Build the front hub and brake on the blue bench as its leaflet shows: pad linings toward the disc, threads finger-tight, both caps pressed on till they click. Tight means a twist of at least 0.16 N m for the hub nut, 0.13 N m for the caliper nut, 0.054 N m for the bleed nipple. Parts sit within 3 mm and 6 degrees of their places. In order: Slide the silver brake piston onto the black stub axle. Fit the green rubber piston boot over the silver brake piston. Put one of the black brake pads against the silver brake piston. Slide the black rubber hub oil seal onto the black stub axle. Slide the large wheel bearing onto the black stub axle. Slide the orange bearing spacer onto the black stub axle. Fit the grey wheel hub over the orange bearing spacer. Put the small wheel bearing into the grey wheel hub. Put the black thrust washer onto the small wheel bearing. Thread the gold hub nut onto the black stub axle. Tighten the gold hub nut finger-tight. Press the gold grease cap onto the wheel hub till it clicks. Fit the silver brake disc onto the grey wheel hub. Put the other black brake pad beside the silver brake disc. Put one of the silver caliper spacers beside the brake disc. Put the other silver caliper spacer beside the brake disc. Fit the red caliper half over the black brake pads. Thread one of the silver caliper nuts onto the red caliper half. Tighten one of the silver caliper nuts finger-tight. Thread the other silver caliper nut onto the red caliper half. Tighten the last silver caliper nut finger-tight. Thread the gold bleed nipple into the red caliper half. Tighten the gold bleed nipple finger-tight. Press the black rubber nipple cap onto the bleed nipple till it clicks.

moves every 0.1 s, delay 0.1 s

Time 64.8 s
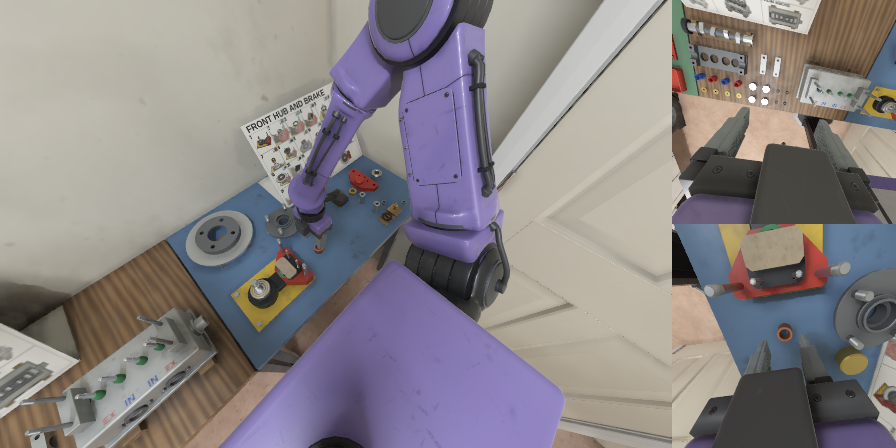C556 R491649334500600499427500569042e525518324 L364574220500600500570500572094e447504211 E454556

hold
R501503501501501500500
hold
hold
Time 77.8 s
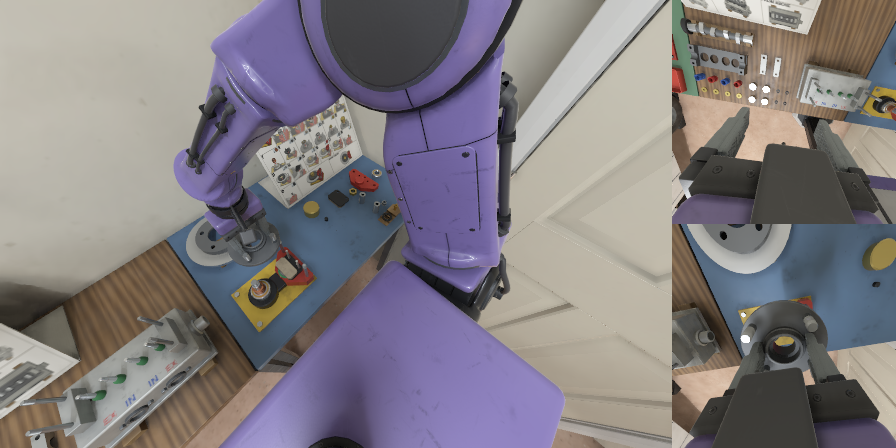C556 R456618311500600501570499571060e515507290 L364574220500600500570500572094e447504211 E454556

R496515460e491506508
R497521476e486509511
R499526488e482513510
R500530496
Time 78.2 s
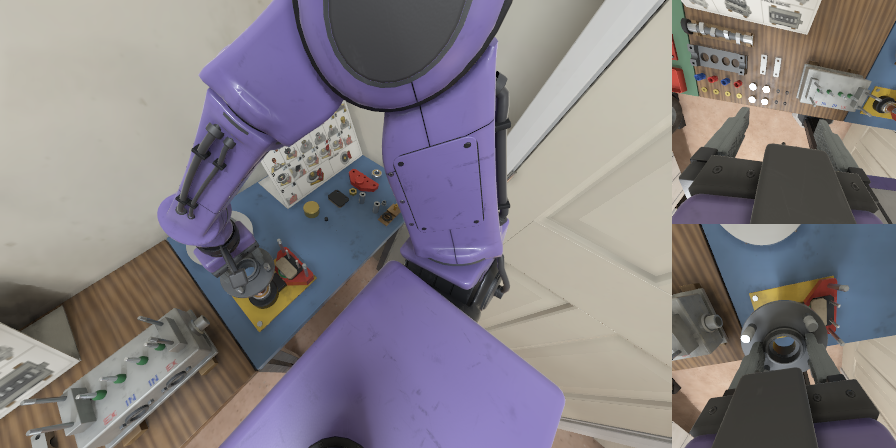C556 R454625299500600501570500572060e511510293 L364574220500600500570500572094e447504211 E454556

R501530498
R501525499
R501518499
R501509499
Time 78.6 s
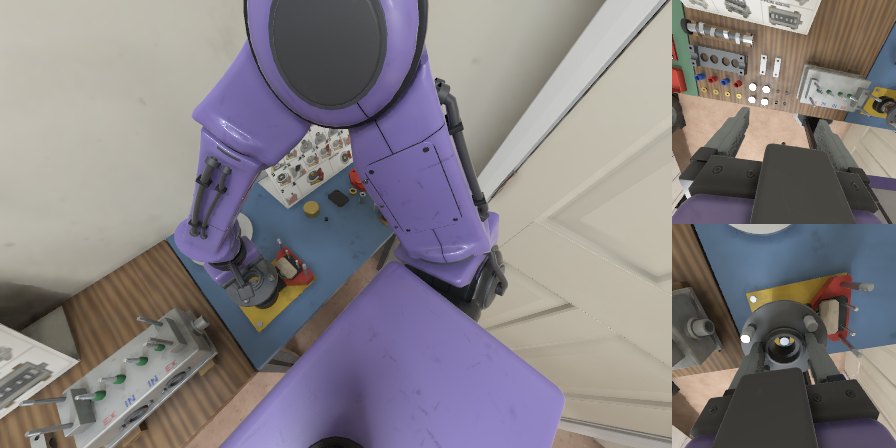C556 R454636298500600500570500572060e505514294 L364574220500600500570500572094e447504210 E454556

hold
hold
hold
hold
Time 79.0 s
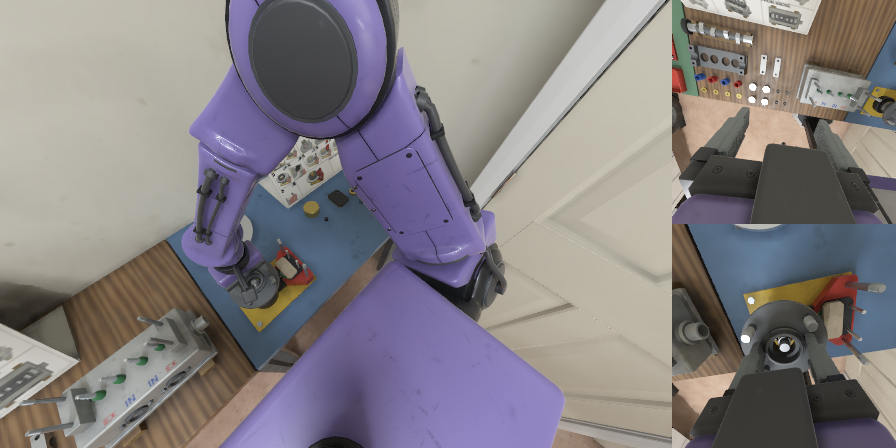C556 R454638298500600500570500572060e504515294 L364574220500600500570500572094e447504211 E454556

hold
hold
R501495499
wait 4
R501497500
R501498500
R501500500
R501502500
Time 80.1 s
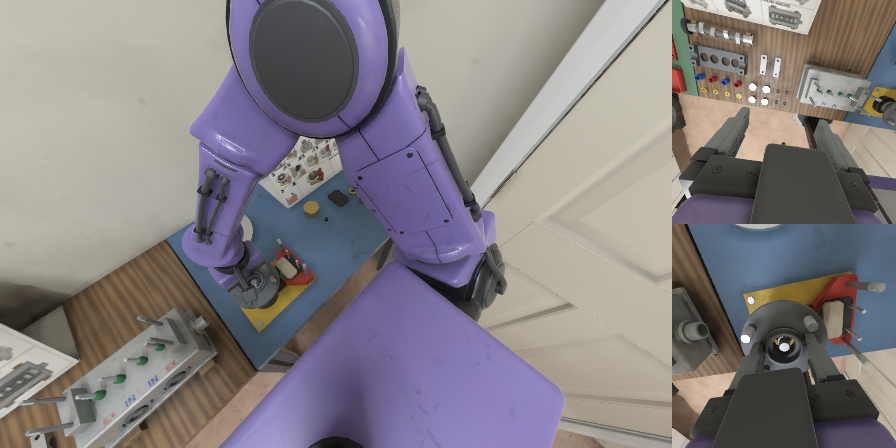C556 R455638298500600500570500572060e503515294 L364574220500600500570500572094e447504211 E454556

R500503500
R500503499
R500502499
R501502499
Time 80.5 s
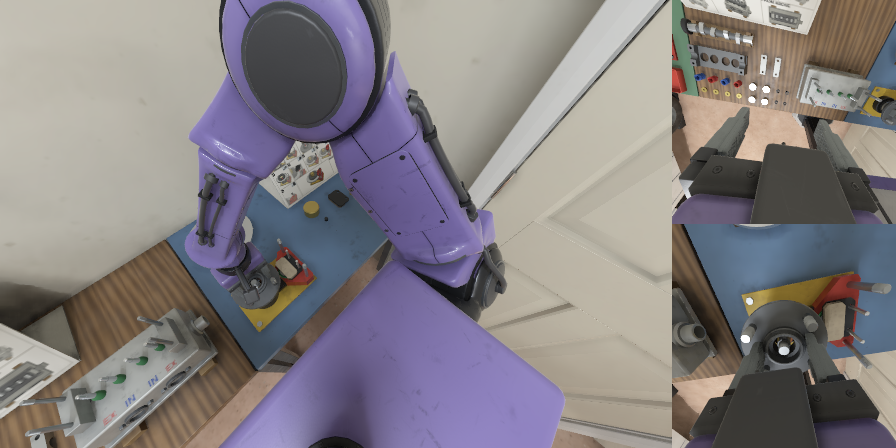C556 R454640298500600500570500572060e502516294 L364574220500600500570500572094e447504211 E454556

R501502500
R501503500
R500503500
R500503499
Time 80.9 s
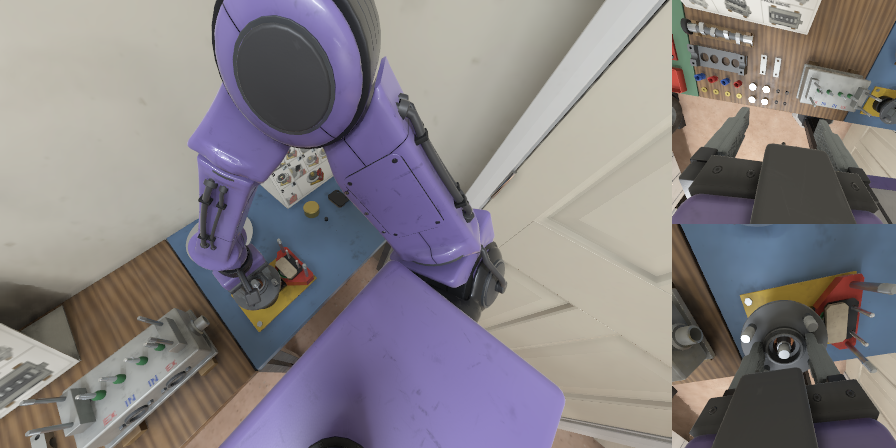C556 R455643298500600500570500572060e500517294 L364574220500600500570500572094e447504211 E454556

R501502499
R501502499
hold
hold
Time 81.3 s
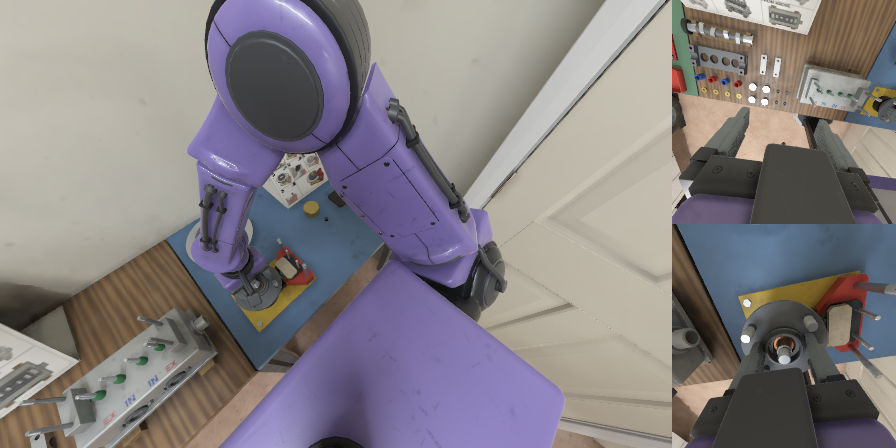C556 R455645298500600500570500572060e499519294 L364574220500600500570500572094e447504211 E454556

hold
R500500499500500500514
R500500499500500500507
hold
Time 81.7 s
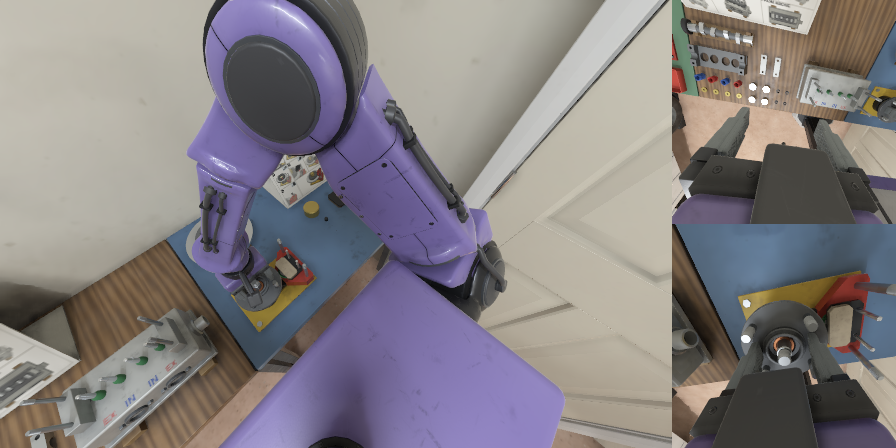C556 R454645298500600500570500572074e499519295 L364574220500600500570500572094e447504211 E454556

R501501500
hold
hold
hold
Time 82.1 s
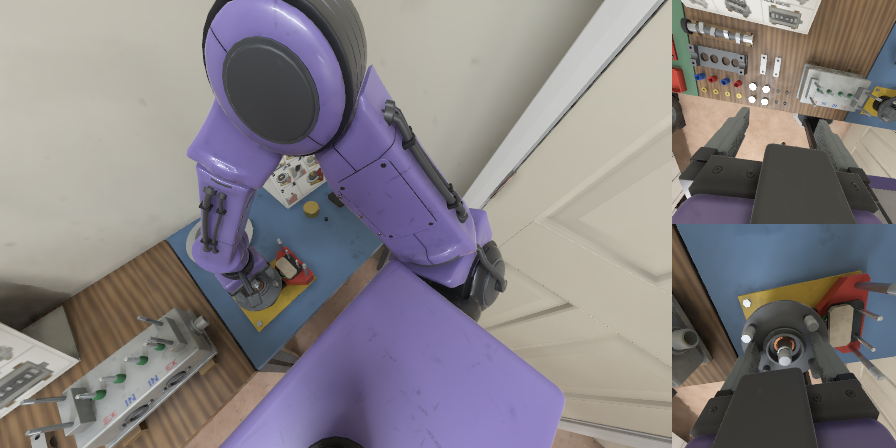C556 R454645298500600500570500572067e498519295 L364574220500600500570500572094e447504211 E454556

hold
R501498500
R501488500
R503476503
R511467515
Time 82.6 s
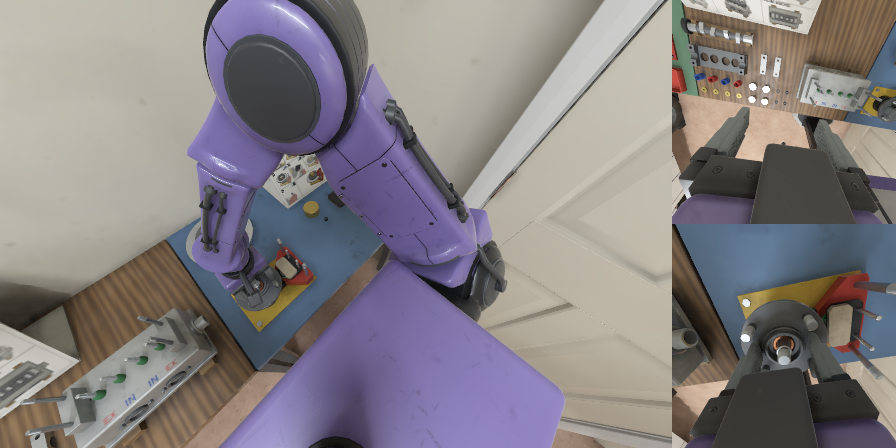C556 R455643298500600500570500572067e501517295 L364574220500600500570500572094e447504211 E454556

R522466529
R533475543
R540487551
R543499556
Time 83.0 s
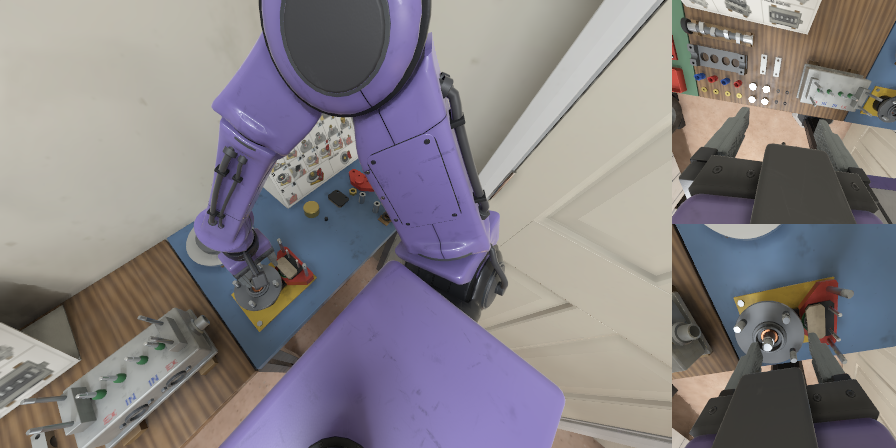C556 R461633308499600500570500572067e513511301 L364574220500600500570500572094e446504211 E454556

R544506558
R544509558
R544510557
R544510557e528508533
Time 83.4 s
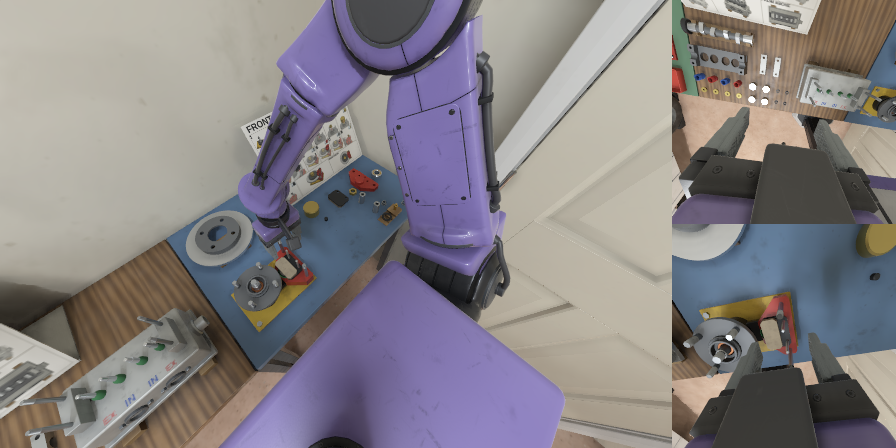C556 R476635326499600499570501572067e522511311 L364574220500600500570500572094e447504211 E454556

R544511558501500499487
R544511559
R545511559
R545510558
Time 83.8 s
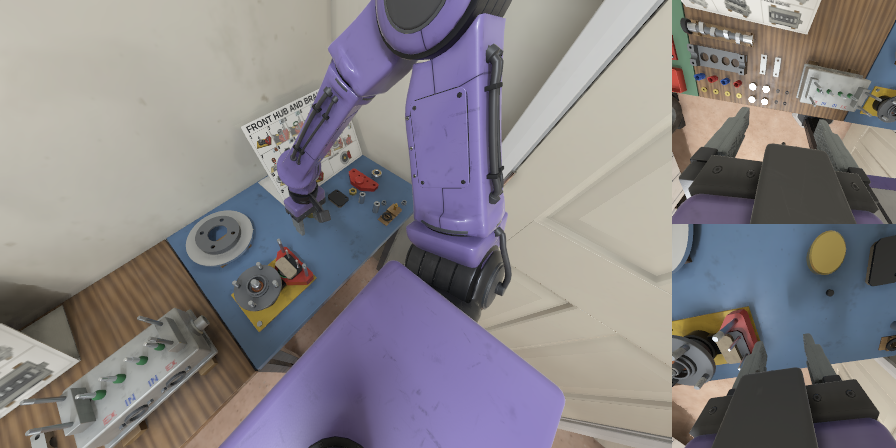C556 R490638345500600499570501572054e532514322 L364574220500600500570500572094e446504211 E454556

R545510558
R544510558
R544510559
R545510559e533523524
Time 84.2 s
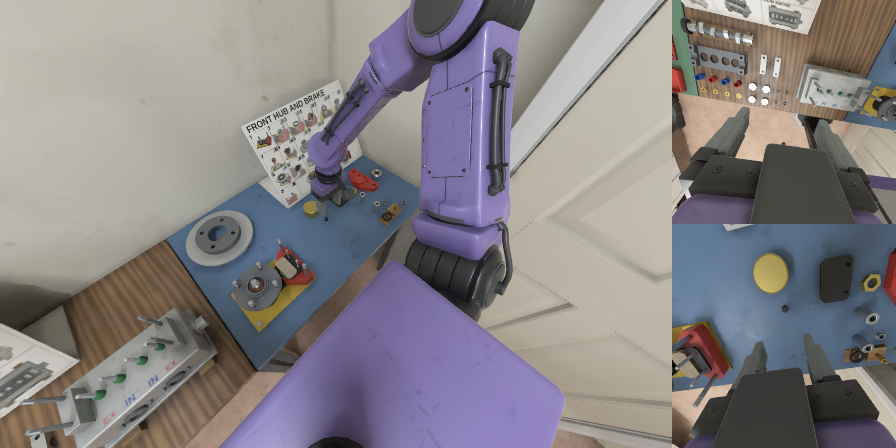C556 R504641364500600499570501572054e542520331 L364574220500600500570500572094e446504211 E454556

R545510559
R545511559
R545511559
R544510559
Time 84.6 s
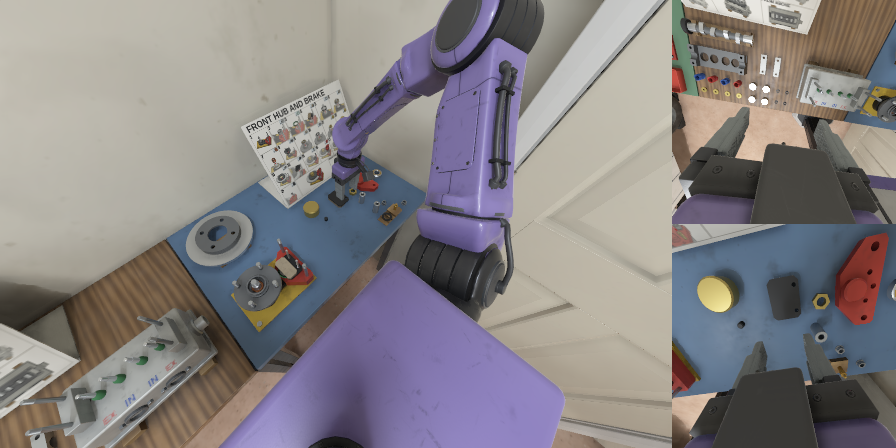C556 R518645383500600499570501572054e553529338 L364574220500600500570500572094e446504211 E454556

R545510558
R544510559
R544510558
R543511557
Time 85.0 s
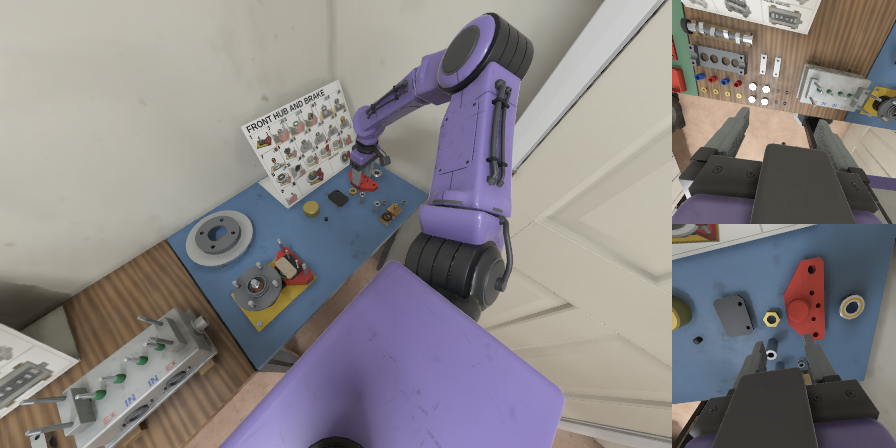C556 R532648402500600499570501572054e559541344 L364574220500600500570500572094e446504211 E454556

R541512554
R534513544
R525512531
R514509518
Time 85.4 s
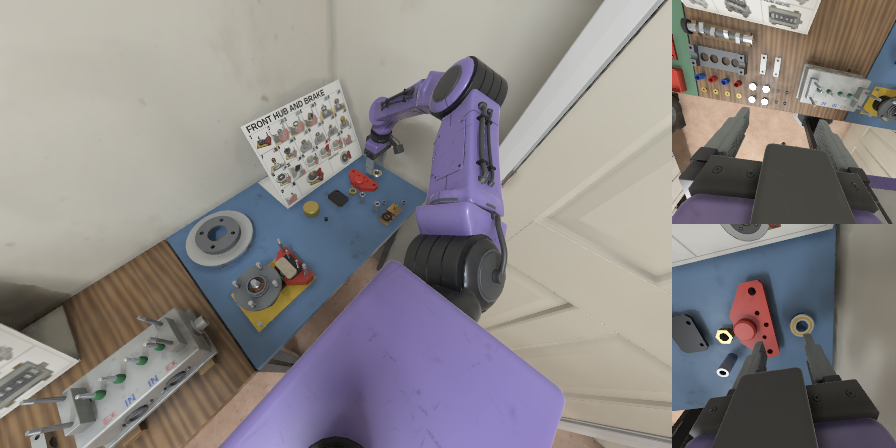C556 R545652418500600499570501572054e560554349 L364574220500600500570500572094e446504211 E454556

hold
hold
hold
hold
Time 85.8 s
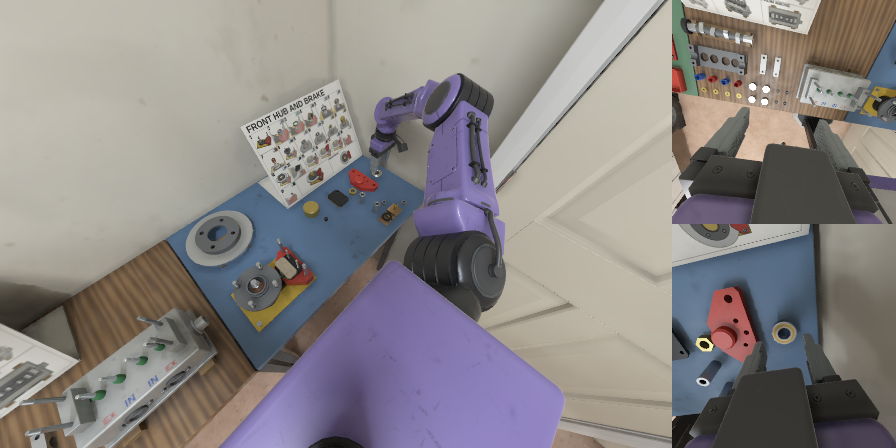C556 R547654421500600500570500572054e560557350 L364574220500600500570500572094e446504211 E454556

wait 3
R499499500
hold
R499500501
hold
hold
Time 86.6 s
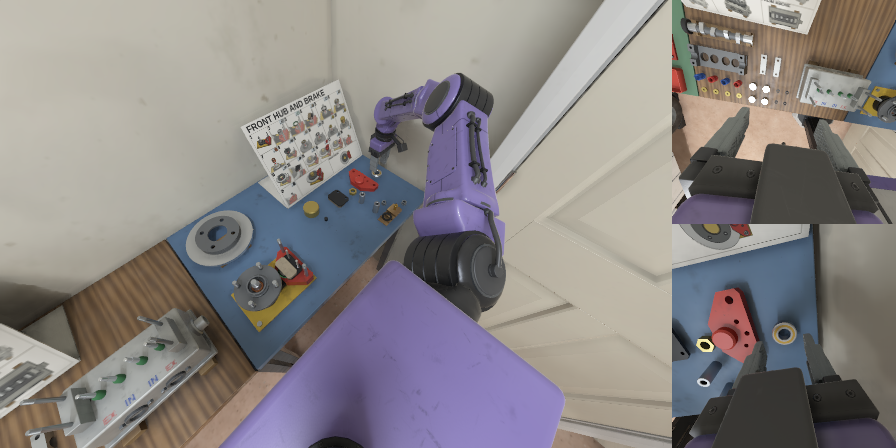C556 R547654421500600500570500572054e559557350 L364574220500600500570500572094e446504211 E454556

hold
hold
R500507500
R500514500
R500521500
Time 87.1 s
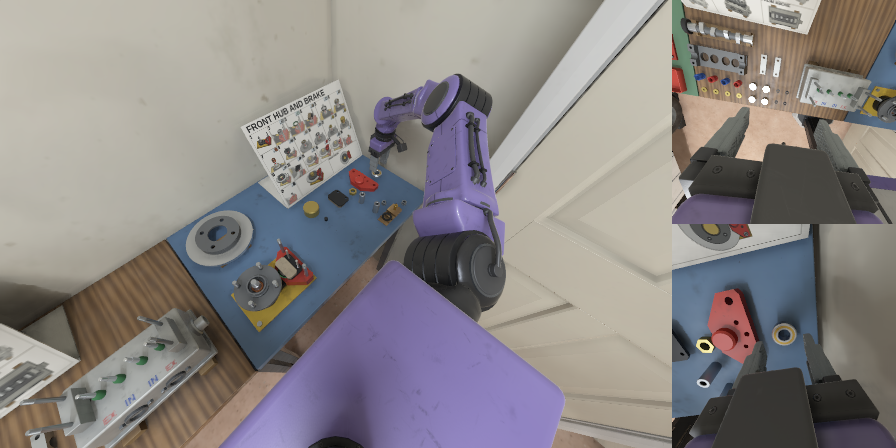C556 R547655422500600500570500572054e559558350 L364574220500600500570500572094e446504211 E454556

R500523500
R500519501
R500514500
R500508500
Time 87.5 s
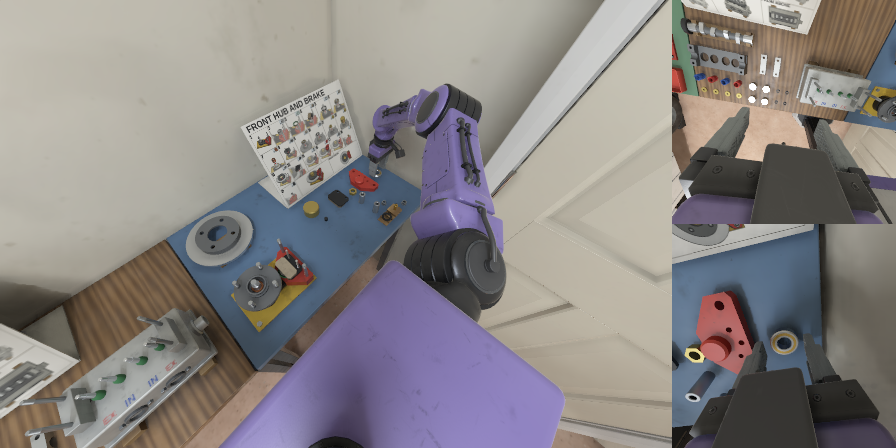C556 R547662422500600500570500572054e557562351 L364574220500600500570500572094e446504211 E454556

hold
hold
hold
R500500500500500500460
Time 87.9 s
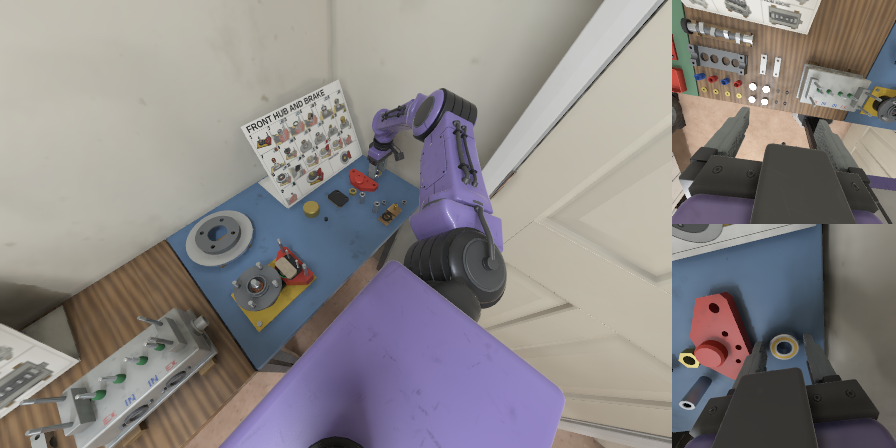C556 R547663422500600500570500572054e557563352 L364574220500600500570500572094e446504211 E454556

R500500500500500500460
R500500500500500500460
hold
R500498499
R499487498
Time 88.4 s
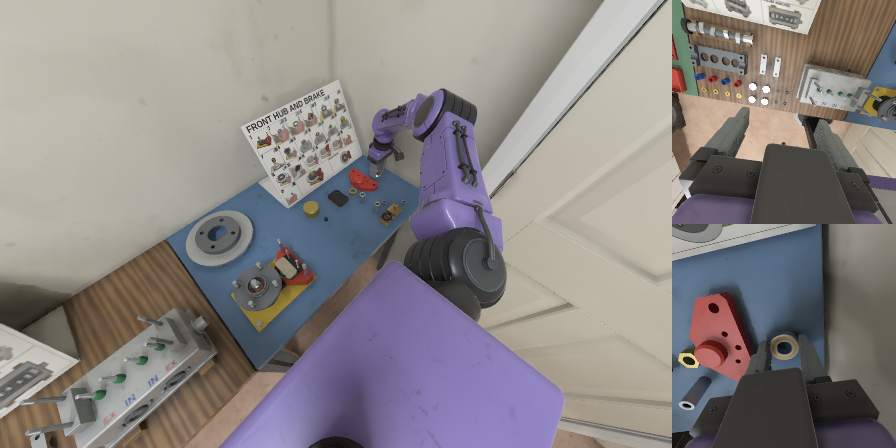C556 R547663422500600500570500572041e557563352 L364574220500600500570500572094e446504211 E454556

R495475494e511479494
R484466481e513463489
R473465465
R464471452
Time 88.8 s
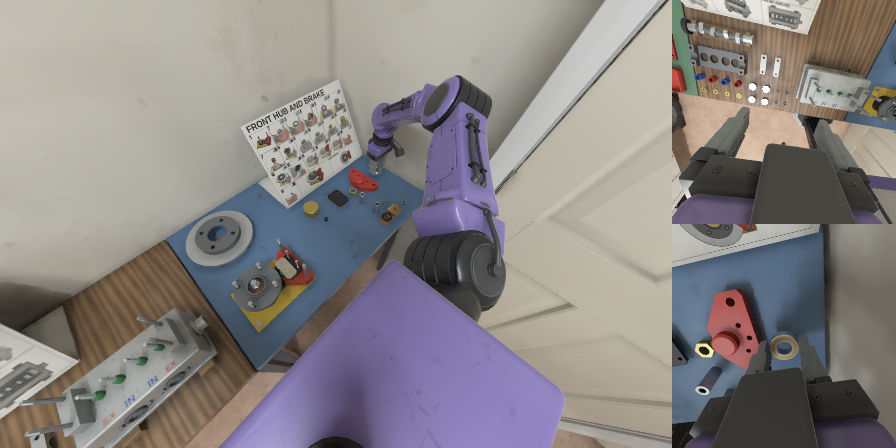C556 R543655417500600501570500572041e560553349 L364574220500600500570500572094e446504211 E454556

R460477445
R459483442
R458485441
R458486441
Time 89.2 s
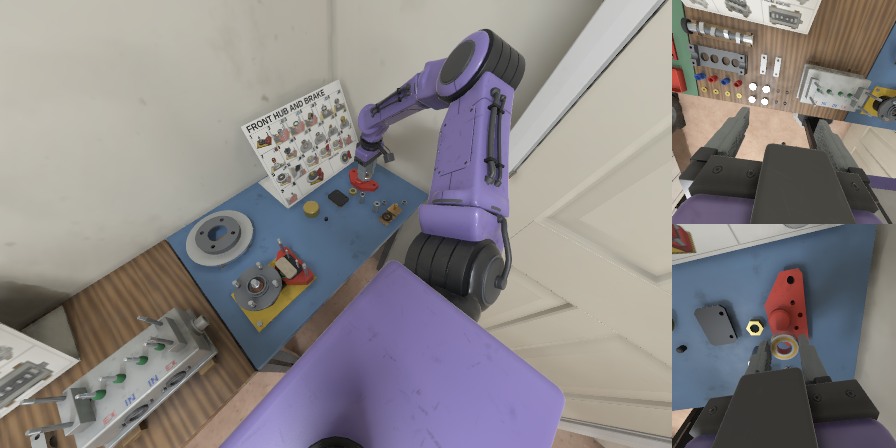C556 R530648399500600501570499572041e558537342 L364574220500600500570500572094e447504211 E454556

R457486441
R457486441e478469480
R457487441e477472480
R457487442e475474479
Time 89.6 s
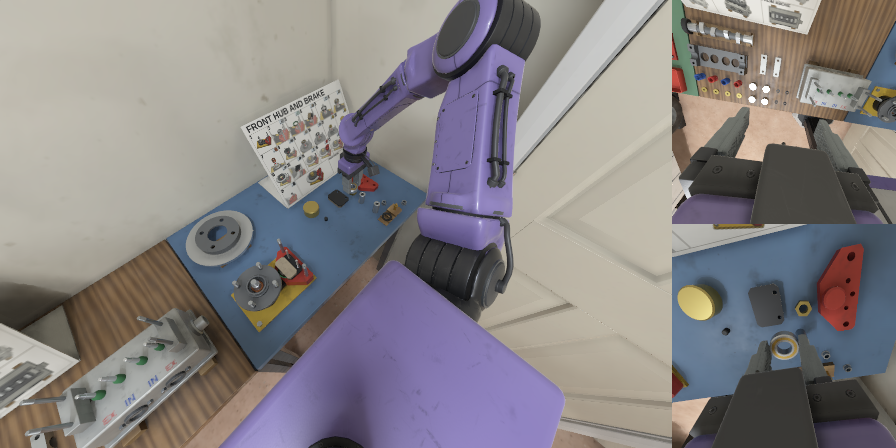C556 R516643380500600501570499572041e550526336 L364574220500600500570500572094e447504211 E454556

R457487442
R457487442
R456487441
R456487441
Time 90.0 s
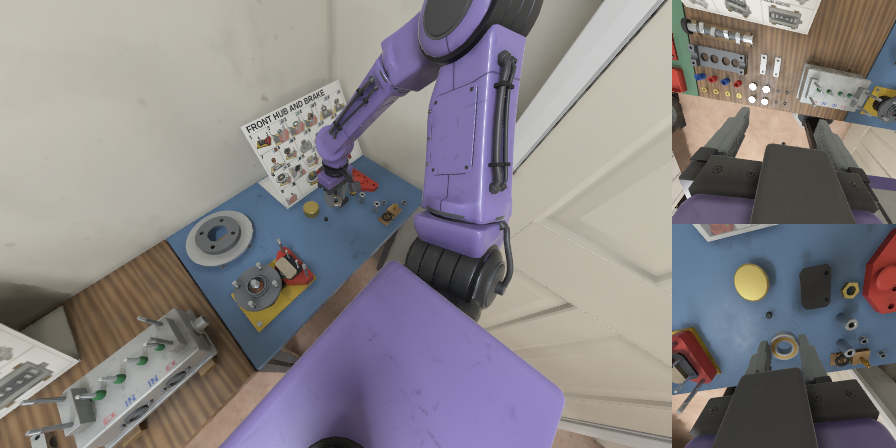C556 R501639361500600501570499572041e540518327 L364574220500600500570500572094e447504211 E454556

R456487441
R457487441
R457487441
R457487441
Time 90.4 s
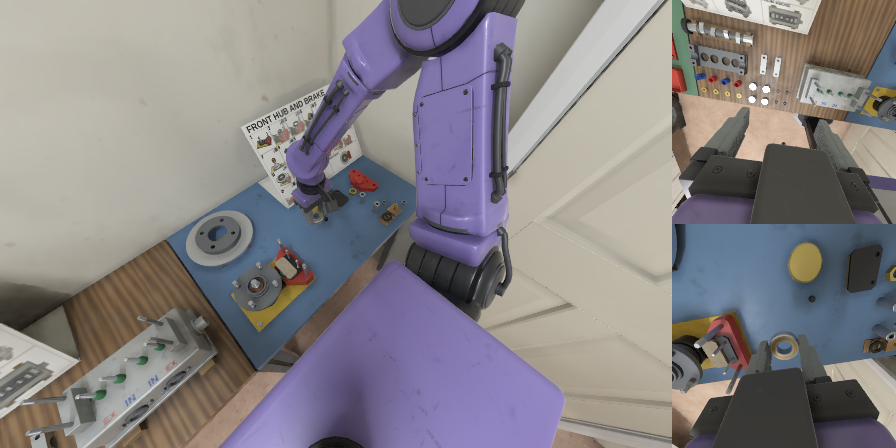C556 R487635343501600501570499572041e529512317 L364574220500600500570500572094e447504211 E454556

R456487441e478492473
R456487441e479494473
R456487442e479496473
R456487442
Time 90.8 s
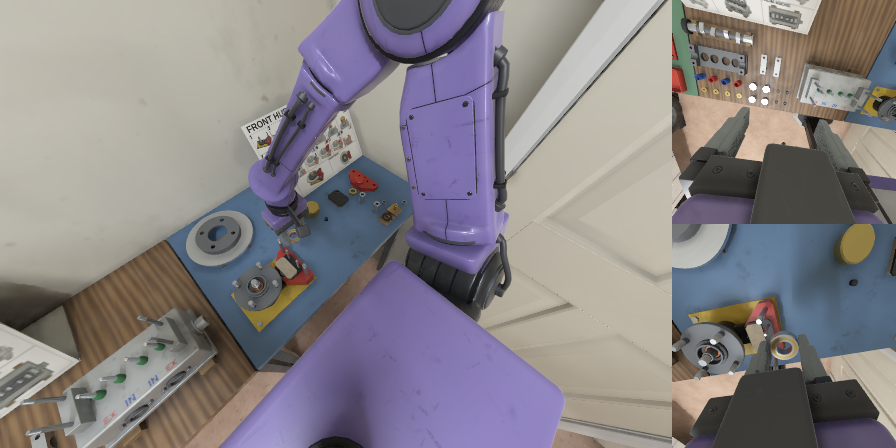C556 R473631324501600501570499572041e522509307 L364574220500600500570500572094e447504211 E454556

R456488441
R457494442
R459501445
R469510458
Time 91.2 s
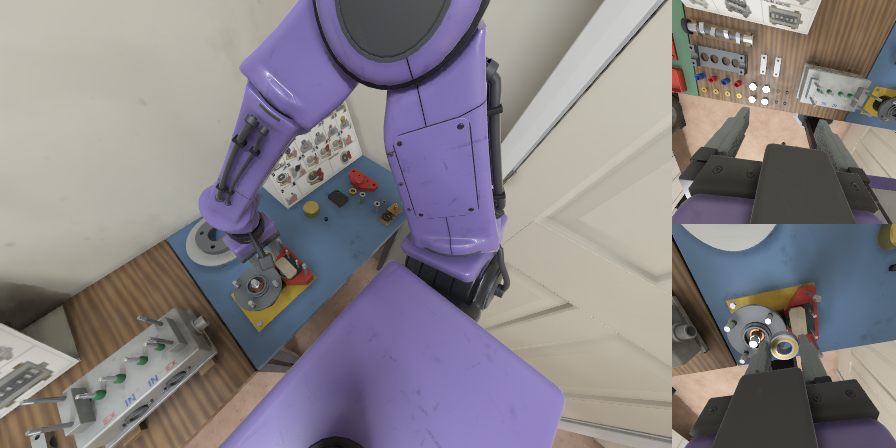C556 R459628306501600501570499572041e513509297 L364574220500600500570500572094e447504211 E454556

R480516472
R490514486
hold
hold
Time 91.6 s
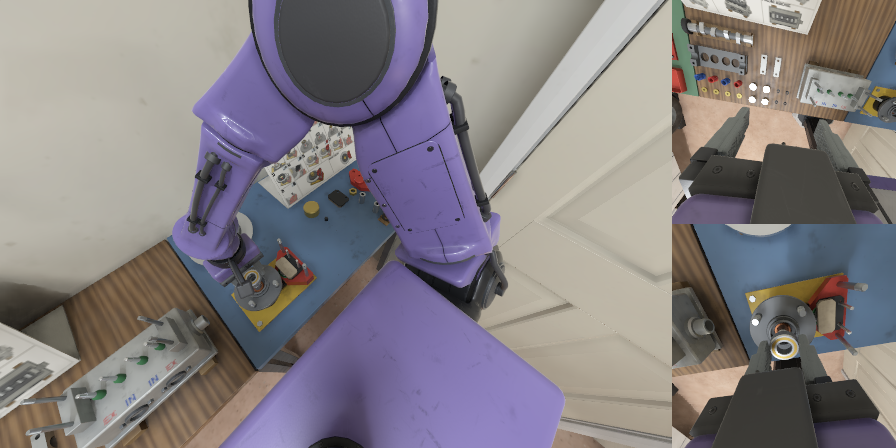C556 R454632298500600500570499572041e507512294 L364574220500600500570500572094e447504211 E454556

hold
hold
hold
R500501500
R501502500
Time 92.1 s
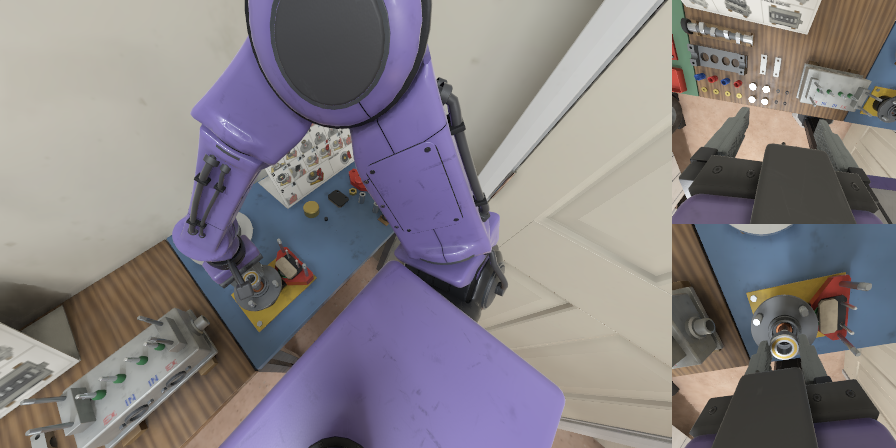C556 R454633298500600500570500572041e507512294 L364574220500600500570500572094e447504211 E454556

R501503500
R501505500
R501506500
R500507500
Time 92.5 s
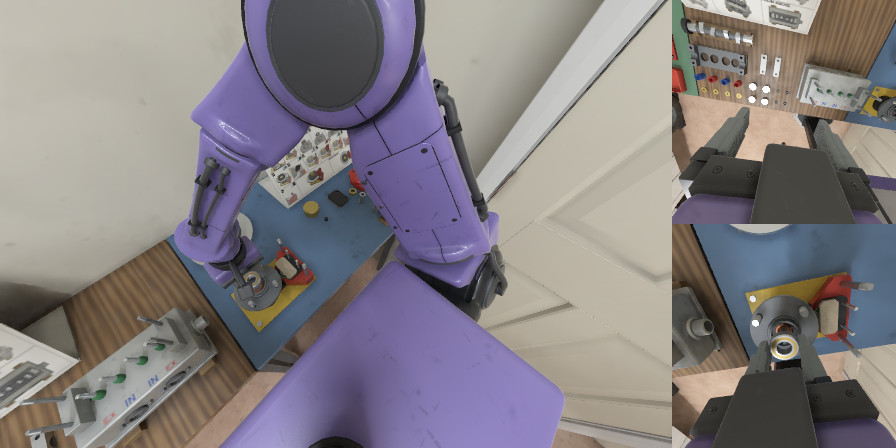C556 R454634298500600500570500572041e506513294 L364574220500600500570500572094e447504211 E454556

R500507500
R500507500
R500507500
R500507500
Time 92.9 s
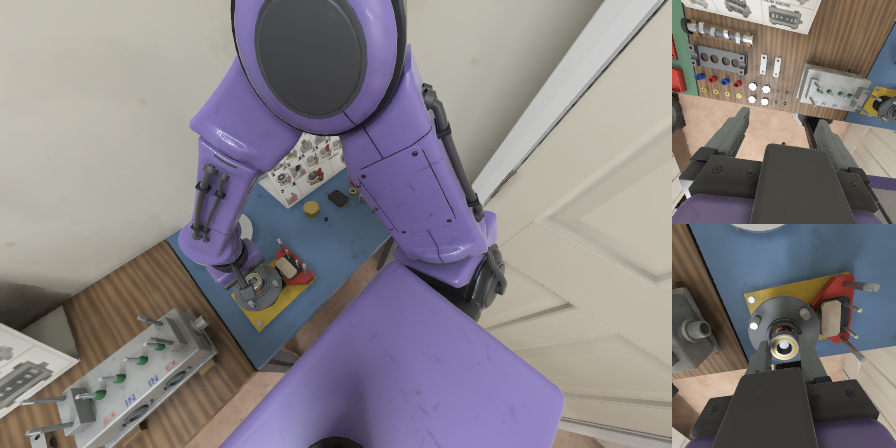C556 R454637298500600500570500572041e504514294 L364574220500600500570500572094e447504211 E454556

R500507500
R500507500
R500506500
R500506500
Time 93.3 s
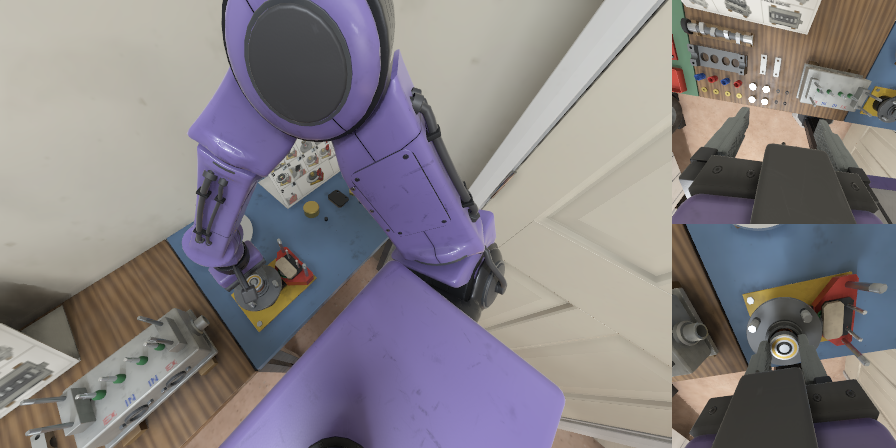C556 R454639298500600500570500572041e502515294 L364574220500600500570500572094e447504211 E454556

R500506500
R500507500
R500506500
hold
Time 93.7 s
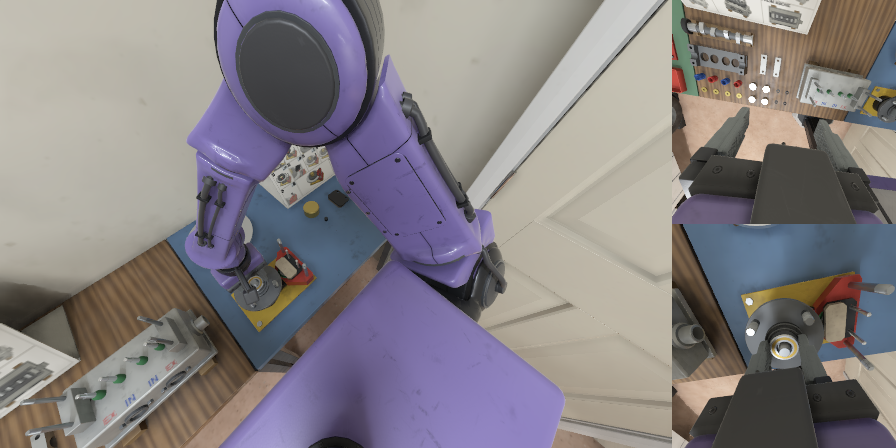C556 R454641298500600500570500572041e501517294 L364574220500600500570500572094e447504211 E454556

hold
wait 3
R500500500500500500515
R500500500500500500508
hold
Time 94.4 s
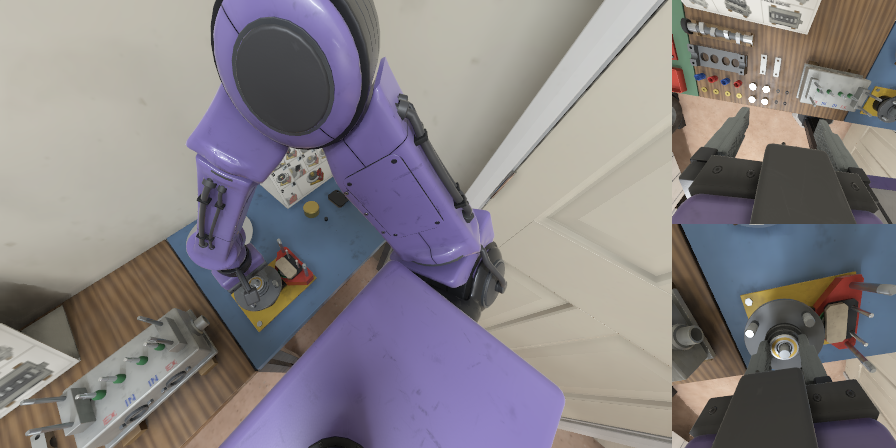C556 R454642298500600500570500572055e501517294 L364574220500600500570500572094e447504211 E454556

hold
R501494501
R502482501499502500500
R511472507500506500500
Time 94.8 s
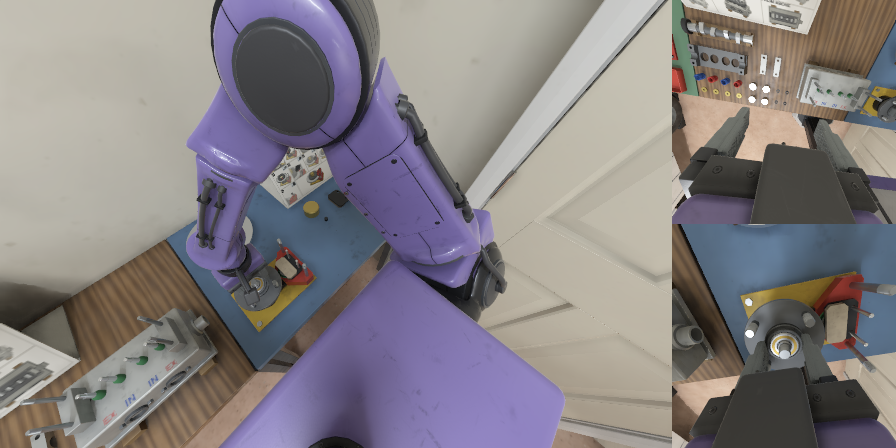C556 R454641298500600500570500572049e502516295 L364574220500600500570500572094e447504211 E454556

R525469517500511500500
R541476527500514500500
R551488534500517500500
R556500538500518500500
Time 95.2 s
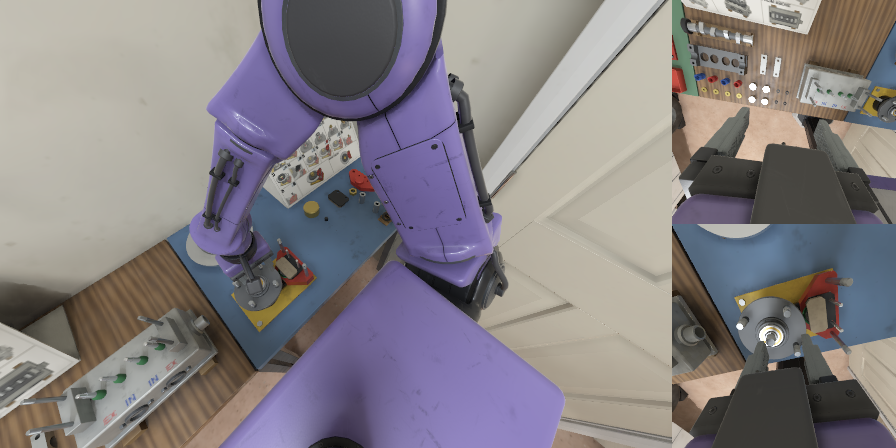C556 R462632304500600500578500563049e514509296 L364574220500600500570500572094e447504211 E454556

R558509540500518500500
R558513540500518500500
R558514540500518499500
R558514540500518499503
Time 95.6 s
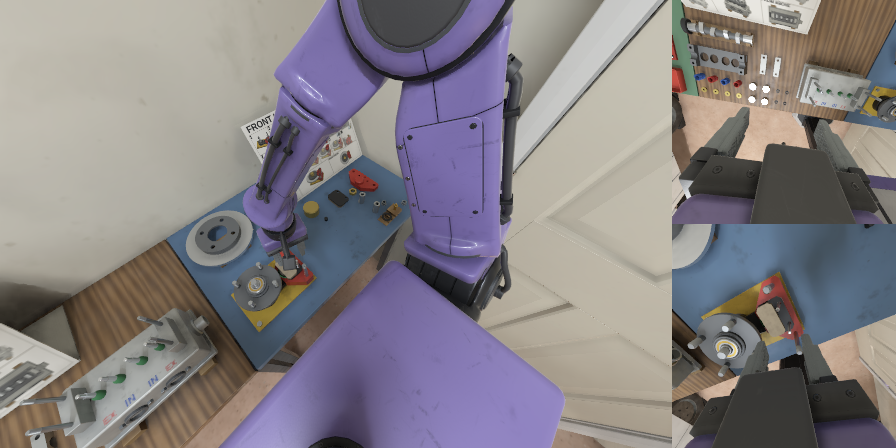C556 R481634317499600500589501546049e522507301 L364574220500600500570500572094e447504211 E454556

R559514540500518499500
R559515540501518499496
R559515539501518499500
R558515540501518499500
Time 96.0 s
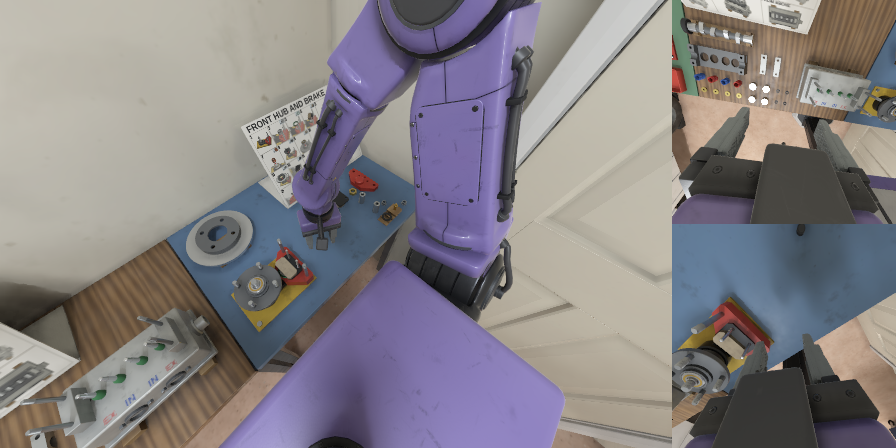C556 R500639330499600499596501526048e529508309 L364574220500600500570500572094e446504211 E454556

R559515540501518499500
R559515541501518499500e528511529
R559514541501518499500
R559514541501518499500
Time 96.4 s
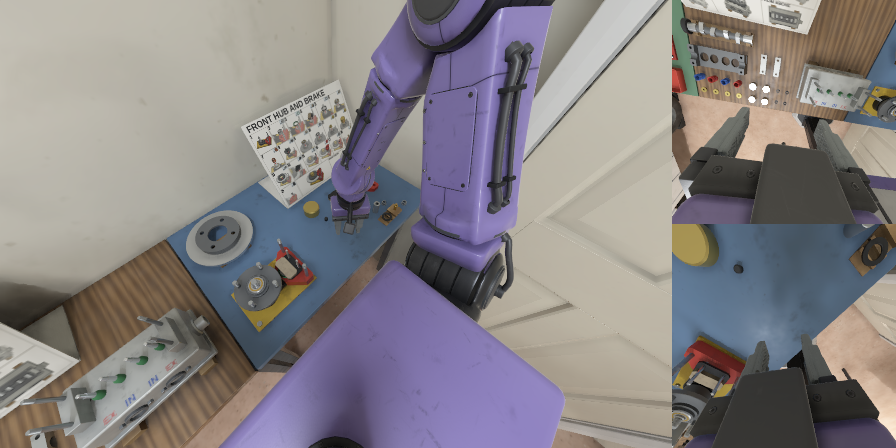C556 R519644343499600499600501506048e538511319 L364574220500600500570500572094e447504211 E454556

R560514540501518499500
R559515539501518499500
R557516538500518499500
R550517534500514499500
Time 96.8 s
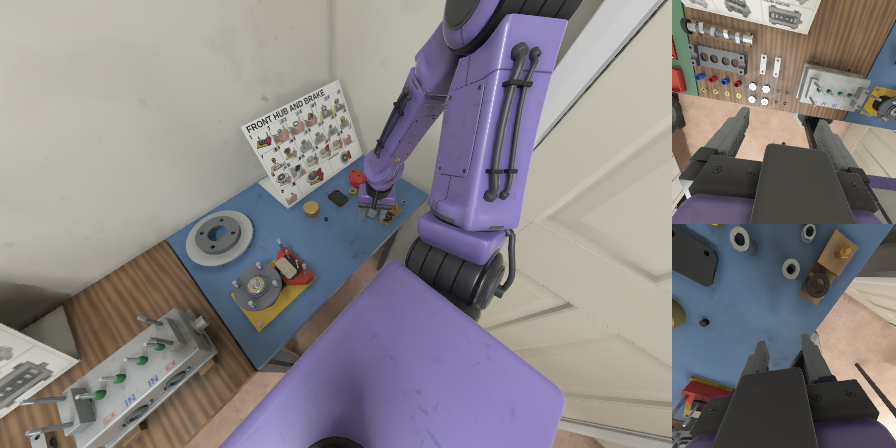C556 R538648356499600500599501486048e550517326 L364574220500600500570500572094e446504211 E454556

R538516526
R525513517
R512507509501501499500
R505503504
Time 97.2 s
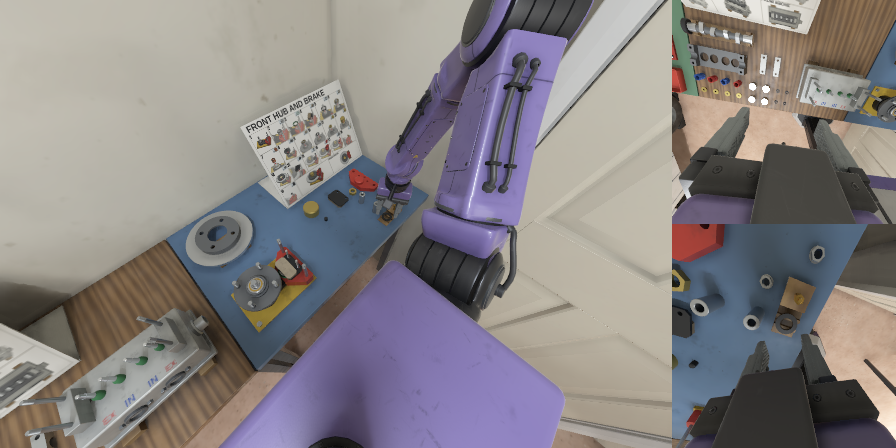C556 R549653364499600499597501476048e555522331 L364574220500600500570500572094e446504211 E454556

hold
hold
hold
R500507500
